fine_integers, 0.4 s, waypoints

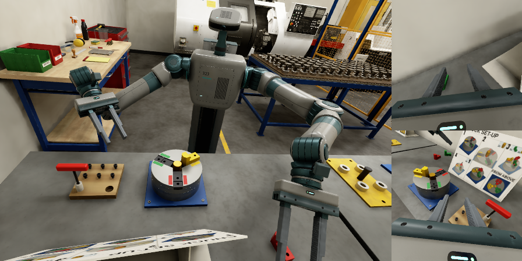R 657 -326 157, 54 65 -54, 77 -64 0, 46. L 952 202 135, 79 -14 -60, -15 -99 4, 60. Base. Camera 1147 -49 567, -83 -2 -56, -10 99 12
65676,-32587,15746,-22190,-10352,-12103,4639,95189,20203,13541,27223,-1753,13516,6050,0,0,0

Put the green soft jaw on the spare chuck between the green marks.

65682,-32649,15714,-22199,-10352,-12098,4639,98448,26003,9745,25123,-5226,14267,6049,3,0,3
